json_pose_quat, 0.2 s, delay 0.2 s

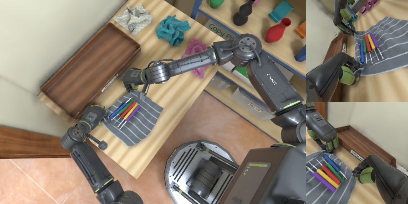R 617 -79 58, -2 21 -98, 99 17 2, 0, tips 15 39 126, 21 51 126, 4 48 126, -13 47 122, -27 49 110. L 649 95 13, 8 -4 -100, -20 98 -6, 4, tips 16 -42 121, 21 -59 123, 4 -61 123, -13 -60 122, -28 -62 109. Base. Camera 375 97 933, 14 -21 -97, -81 -59 1
{"right": {"position": [0.617, -0.079, 0.058], "rotation": [0.073, -0.640, -0.761, -0.075], "gripper": 0.000, "thumb": [0.015, 0.039, 0.126], "index": [0.021, 0.051, 0.126], "middle": [0.004, 0.048, 0.126], "ring": [-0.013, 0.047, 0.122], "little": [-0.027, 0.049, 0.110]}, "left": {"position": [0.649, 0.095, 0.013], "rotation": [0.037, -0.102, 0.994, -0.026], "gripper": 0.004, "thumb": [0.016, -0.042, 0.121], "index": [0.021, -0.059, 0.123], "middle": [0.004, -0.061, 0.123], "ring": [-0.013, -0.060, 0.122], "little": [-0.028, -0.062, 0.109]}, "base": [0.000, 0.000, 0.000]}

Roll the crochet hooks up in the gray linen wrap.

{"right": {"thumb": [0.016, 0.059, 0.119], "index": [0.020, 0.041, 0.122], "middle": [0.004, 0.043, 0.123], "little": [-0.027, 0.050, 0.110]}, "left": {"position": [0.650, 0.093, 0.014], "rotation": [0.038, -0.103, 0.994, -0.031], "gripper": 0.000, "thumb": [0.017, -0.046, 0.121], "index": [0.020, -0.055, 0.124], "middle": [0.004, -0.058, 0.124], "ring": [-0.013, -0.057, 0.122], "little": [-0.027, -0.059, 0.109]}}
